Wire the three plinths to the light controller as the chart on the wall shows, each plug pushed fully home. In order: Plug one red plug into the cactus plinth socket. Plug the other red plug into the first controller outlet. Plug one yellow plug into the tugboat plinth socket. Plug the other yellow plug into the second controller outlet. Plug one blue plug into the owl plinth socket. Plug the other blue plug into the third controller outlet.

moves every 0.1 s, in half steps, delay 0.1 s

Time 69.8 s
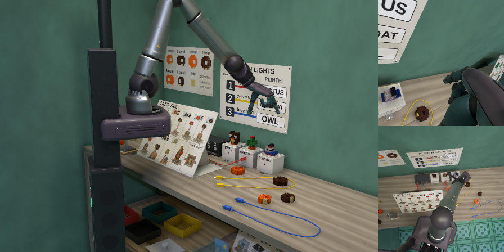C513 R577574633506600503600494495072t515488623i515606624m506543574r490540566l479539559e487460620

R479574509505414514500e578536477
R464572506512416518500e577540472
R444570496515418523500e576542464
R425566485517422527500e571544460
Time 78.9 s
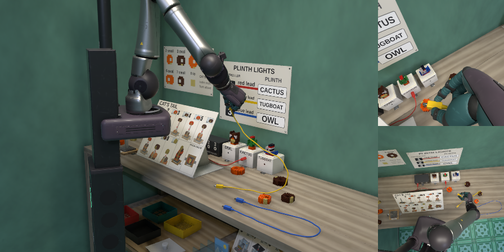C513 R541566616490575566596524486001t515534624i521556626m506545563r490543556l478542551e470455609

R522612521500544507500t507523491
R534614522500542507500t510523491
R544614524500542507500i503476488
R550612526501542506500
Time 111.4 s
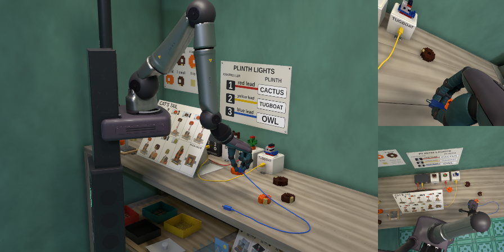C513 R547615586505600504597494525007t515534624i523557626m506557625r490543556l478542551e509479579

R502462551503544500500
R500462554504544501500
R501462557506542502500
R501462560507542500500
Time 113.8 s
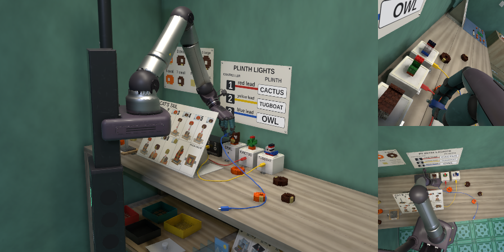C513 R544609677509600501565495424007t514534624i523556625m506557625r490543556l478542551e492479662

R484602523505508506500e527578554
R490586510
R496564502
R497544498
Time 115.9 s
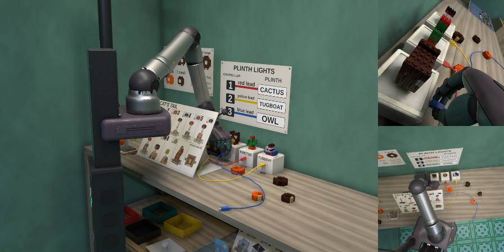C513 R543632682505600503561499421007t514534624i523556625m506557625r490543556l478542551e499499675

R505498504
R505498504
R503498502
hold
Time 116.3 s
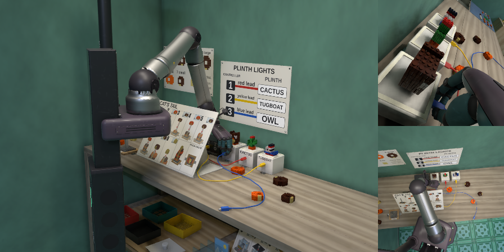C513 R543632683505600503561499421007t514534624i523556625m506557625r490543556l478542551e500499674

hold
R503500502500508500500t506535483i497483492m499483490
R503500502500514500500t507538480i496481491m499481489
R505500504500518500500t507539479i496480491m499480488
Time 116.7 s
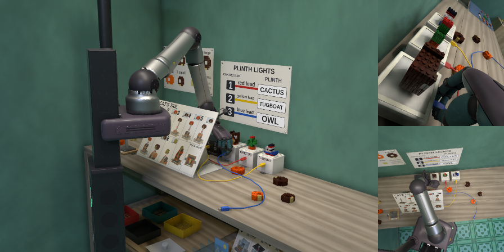C513 R544632683505600503559499419007t514535624i524556625m506557625r490543556l478542551e500499674

R503498502502518501500
R503498500500514500500i500478490m500480489
Rm500480489
R503500500i498480490
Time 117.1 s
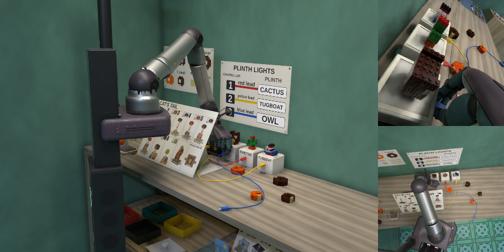C513 R544632683505600502551499414007t512535624i522555625m504557625r490543556l478542551e502501674

Rt509539479i497481491
R503498502503500500500i495483492m499479488
hold
Rt511539479i499479490
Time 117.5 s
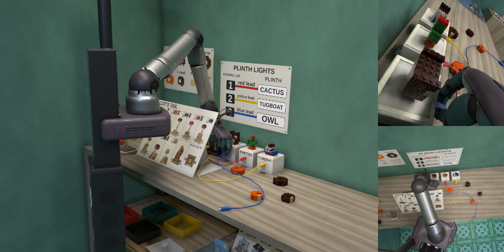C513 R544632684505600503551500414006t511535624i518556625m506557625r490543556l478542551e503501674

Ri502477489
R503500500
Ri497481492
R505498504
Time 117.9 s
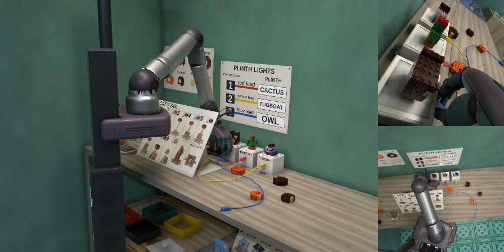C513 R544632683505600503551500414006t511535624i523555625m507556625r490543556l478542551e503501674

R505498504
R506498502500502500500t513540479i502478489
R508500503
R510500507
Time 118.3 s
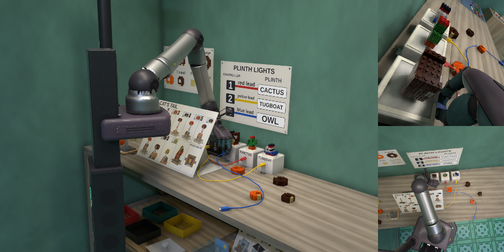C513 R544632684505600503550500414006t511534624i520555625m506556625r490543556l478542551e503501673

R512500511503502500500i498481491
R513498512i498482491m498479487
R514498515504502498500t513540478i497484492
R514498515
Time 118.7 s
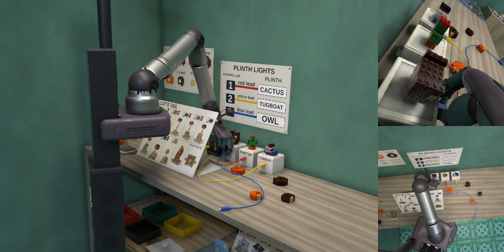C513 R545632684504600503549500413006t509535624i522555625m506557625r490543556l478542551e504502673

R514498515t516540478i498482491
Rt511539479i494482491m499480489
hold
hold
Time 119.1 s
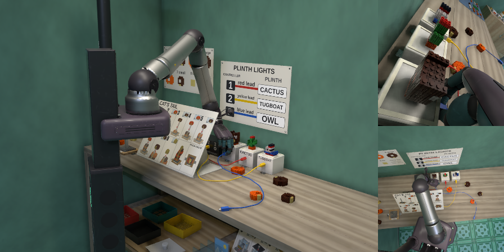C513 R546632684505600503548500412006t508536623i523555625m505558625r490543556l478542551e504502673

hold
hold
R505498506t507523491i499489495m501488494
R502498504t501502500i500499500m500499500
R497498500t500498500i500502500m500502500e489496505
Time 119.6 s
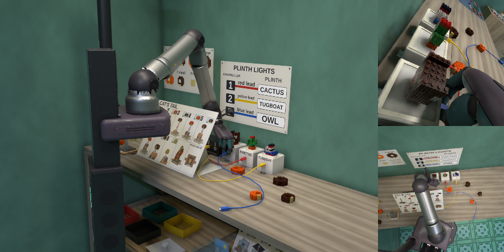C513 R546632685505600503548500413006t507536623i522555625m505559626r490543556l478542551e504502673

R494498498t500496500i500504500m499503500
R492498494500492500500t502492500i500508500m500507500r500499502l500499501
R491498491500484500500t505493500i501508499m501507499r500498504l501498503
R493498490499480502500t506496501i501507500m501505499r500497505l501497504
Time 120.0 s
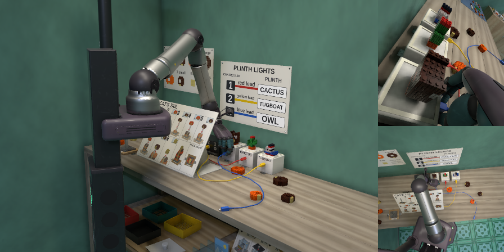C513 R545632685505600503551500414018t508530623i522562625m505564626r490542557l478541552e503501674

R493498490499478502500t505500501i501502500m501500500r500499506l501499505
R493498493499478502500t503501501
R493498493499478502500t502501500m501498500r500500504l500499503
R495498494l500500502
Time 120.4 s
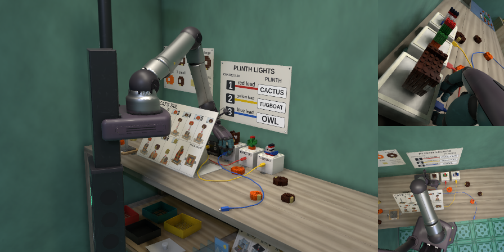C513 R544632683504600503562500422023t514528624i523565625m506566626r490541563l479540557e501499674

Rr500500502l500500502
hold
Rr500500501
hold
Rt500504500i500496500m500495500
R498500496501498498500
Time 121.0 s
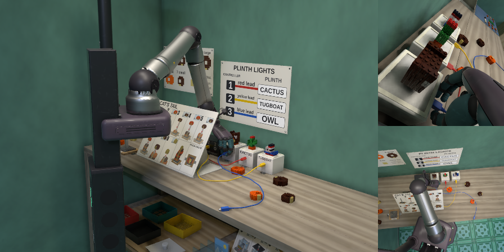C513 R543632683503600503566500424022t515529624i523565625m506565625r490540566l479539559e500499674

R498500496500498497500i500496500m500495500
Rt500504500i500496500m500495500
R498498499i500496500m500495500
R501498498501500498500t500504500i500495500m500495500
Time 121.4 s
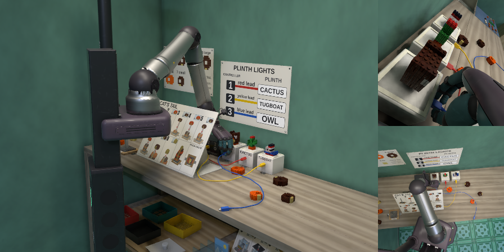C513 R543632683504600503566500425013t515532624i523560625m506560625r490540566l479539559e499499674

Rt501500500i500499500m500499500
R498498499t501510497i499496498m499495497r500500499l500500499
Rt502520493i499492497m499491495r500500497l500500497
Rt503526489i498489495m499488493l501500497
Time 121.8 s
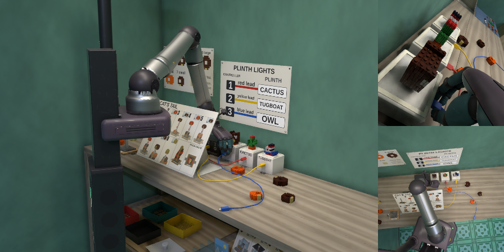C513 R543632683505600503566499425010t515533625i523558625m506558626r490540566l479539559e499499674

Rm499488494r500500497
Rt503524490i498488495r500500497l501501498
R500498497500502500500t504528488i498486495m499485493l501501498
R501498498500510500500t505536481i497481492m499481490r500500497l500500498
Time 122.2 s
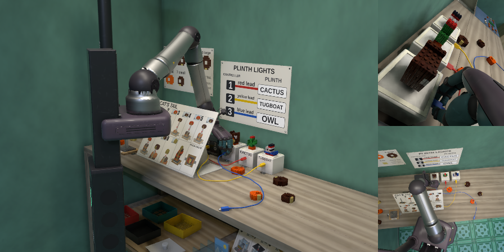C513 R543632683505600503566499425007t515535624i523558625m505557625r490540562l479539556e499499674

R502498501500518500500t505538480m500481489r500500497l500500498
R502498504503524500500t505539479i495481491m499480489l500500498
R503498507503526500500t506539479r500501497l500501498
R503498507503518500500i491482492m500480489
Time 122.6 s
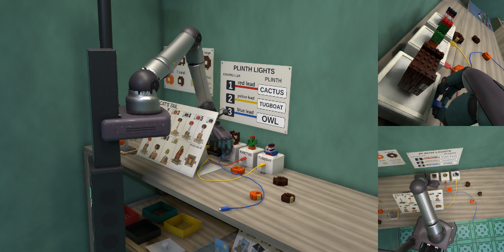C513 R543632682505600503559499419005t514536624i529556625m505556625r490540559l479540553e501500674

R503498507t507539479i490484493m500479489l500501499
Ri492482492r499501499l500501499
Ri496479491m499478488
hold
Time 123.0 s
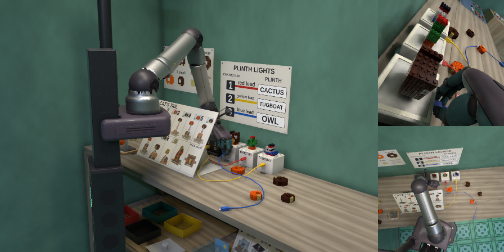C513 R543632683505600503552500415005t513537623i525557625m506558626r490541557l478541552e502501674

Rt507539479i491481491m498476487r500502499
hold
R503498507501500498500
R501498506501506498500
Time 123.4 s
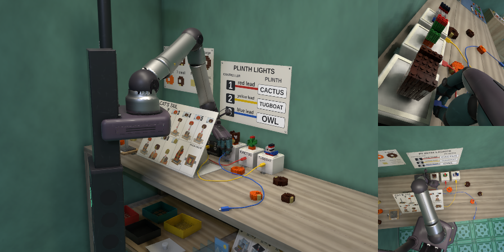C513 R543632682505600502552499415005t513538624i527556625m507558626r490543556l478542551e502501673

R501498506502510501500e500504503
R501498506502510501500
R503498507503504500500
R506498509
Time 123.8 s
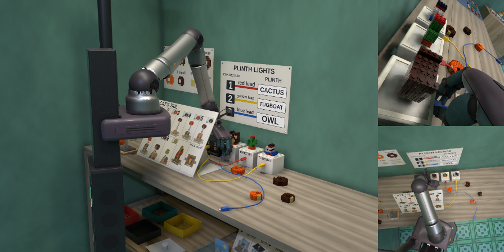C513 R543632683505600502547499412004t513538624i528555625m507558627r490543556l478542551e503501674

R509496511
R511496513
R513496517
R514498518504498498500
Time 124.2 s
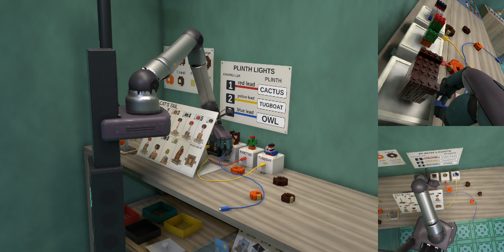C513 R544632683505600502547499412004t512538623i528555625m506559627r490543556l478542551e503502674

R514498518
R514498518
hold
hold
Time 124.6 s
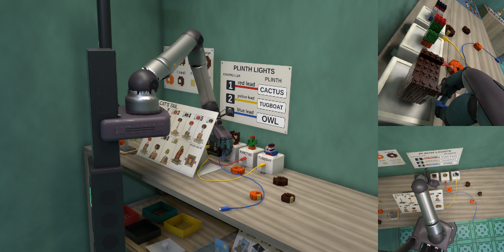C513 R544632683505600501546499411004t511538623i527555625m506559627r490543556l478542551e503502674

R508498513t509535482i492483492m499477487r500500501
R501498508t506518492i495492496m499488493r500499502l501498502
R496498502t505498500i498503499m501501497r500499505l500499504
R492498497t505490501i502507499m502505498r500498505l500498505
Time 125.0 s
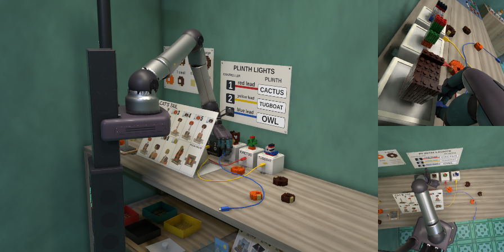C513 R544632683505600502547500412005t510538623i522557626m504560627r490543557l478541551e503502674

R495498496501490498500t504489502i500508500m502505499r500499504l500499504
R498498496500482500500t503490501i500507500m501504499l500500502
R498498496500478500500t501497501i500502501m501502500r500500502l501500502
R500498497500476500500t500501500m500500501r500500502
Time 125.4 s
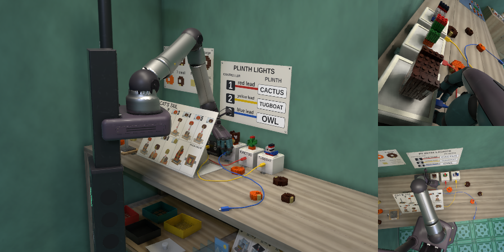C513 R543632683505600503551500414022t515528625i524566625m506565625r490541562l478539557e502500674

R500498497497476500500t499502500m500499501r500500502l500500502
R501498498497478500500r500500502l500500502
R500498497500484500500
Rr500499501
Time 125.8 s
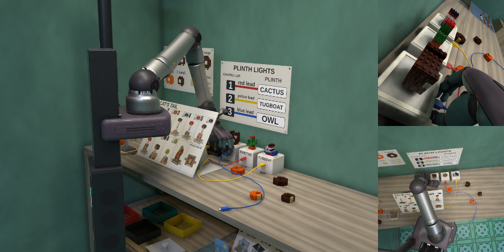C513 R544632683504600503563499423022t515529625i524565626m507565626r490541564l478539559e500499674

R500498497r500499501
hold
hold
Rt500505500i500493500m500494500
R498498496498500499500
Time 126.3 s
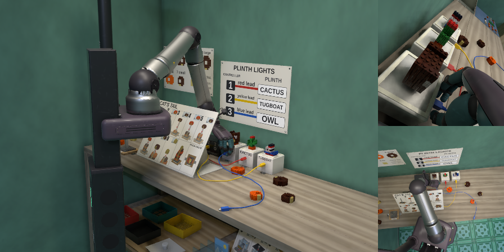C513 R544632683504600503566500425021t515529625i524565626m507565626r490540566l478539560e500499674

Rt500505500i500493500m500494500
Rt500505500i500493500m500494500
Rt500501499i500497499m500498499
Rt501510496i499494497m499495497r500500499l501500499
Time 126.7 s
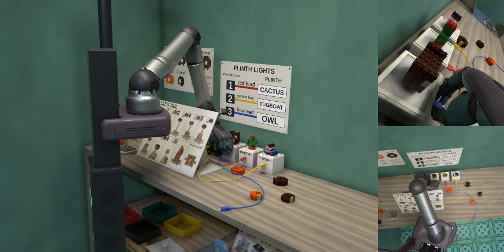C513 R544632683505600502566499425010t515533625i524558627m507559626r490540566l478539560e499499674

R498500499t502520492i497490495m499492495r500500497l501500497
Rt503526489i497487494m499489494
Rt502525490r500500497
Rm499489495r500500497l500500498
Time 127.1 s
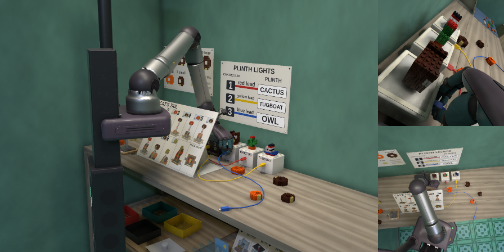C513 R544632683505600502566499425008t515535624i524557625m507558625r490540563l479539557e499499675

Rl500500498
R500498497500502500500t503528488i497485494m499487494r500500497l500501498
R500498500500510500500t505536481i496480491m499483490r500500497l501501498
R502498501500520500500t505537480i496479491m499482490l500501498
R503498502501526498500t505538480m498481490r500501498l500501498
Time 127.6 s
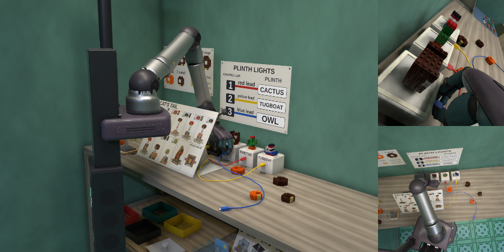C513 R544632683505600502564499424007t515536624i525557625m507558625r490540559l479540554e500499674

R503498502501526498500l500500498e509510501
R501498498500518500500t509538480i502478490r500501498l500501498
R501498498t509539479r499501499
hold
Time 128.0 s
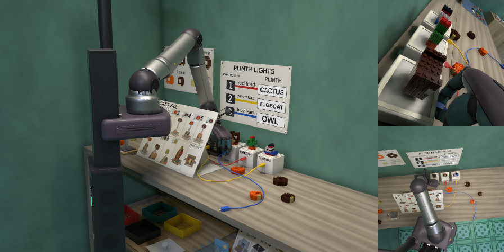C513 R544632684505600502553499415007t512535624i517556625m506557625r490541557l479541552e502501674

hold
R503500500i500480491m498481489r500502499
hold
R504500501
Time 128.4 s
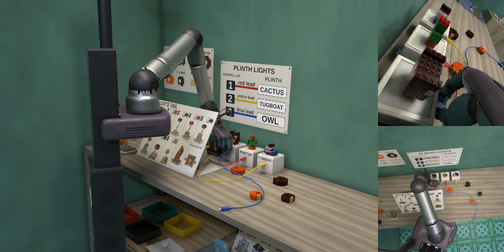C513 R544632683505600501552499414007t512535624i521556625m507558625r490542556l478542551e502501674

R505498504t509539479i495483492m497480489
R507498507
R510498510t511539479i493485493
R512498514
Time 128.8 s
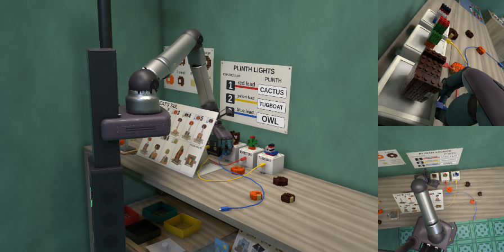C513 R544632683505600501551498414006t512535624i527554625m509558625r490543556l478542551e502502674

R514498515504498498500
R512498514t514539479i498482491m496479488
R512498514
Rt517539479i500481491
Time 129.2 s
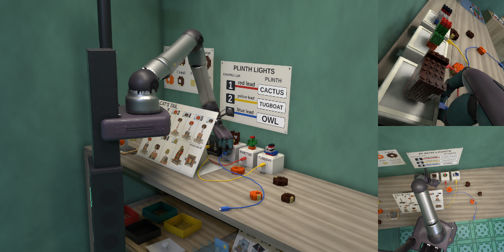C513 R545632684505600501551499414006t508536623i520555625m508558625r490543556l478542551e503502674

hold
Ri502480491m500480489
hold
Rt519539479
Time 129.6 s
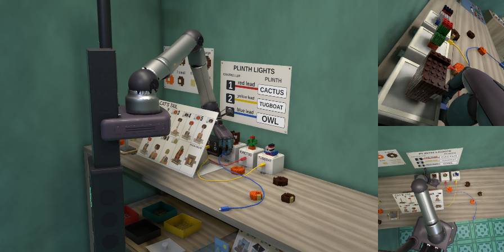C513 R546632684505600501552499414006t507536623i517556625m505558625r490543556l478542551e503502674

R510498510t512538480
R508500506501500498500
R503500502500502500500
R500500500
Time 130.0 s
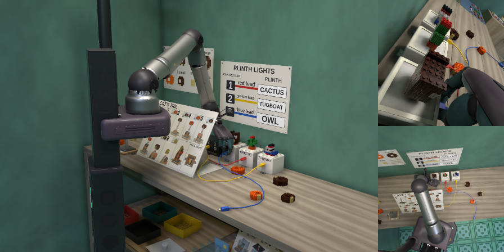C513 R545632684505600501551498414006t508536623i521555625m508558625r490543556l478542551e503502674

R500500497
hold
R502500501
R505500504
R507500507
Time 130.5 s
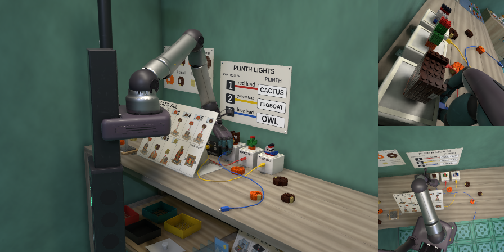C513 R545632684505600501550498414006t508536623i521555625m508558625r490543556l478542551e503502674

R510500510503498500500
R512500511
R513500512
R515500516
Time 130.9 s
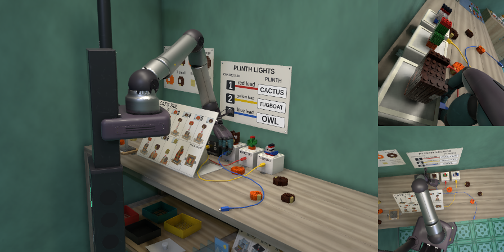C513 R545632684504600501550499413005t507536623i521555625m508558625r490543556l478542551e504502674

R517500517502498497500
R519500518
hold
hold
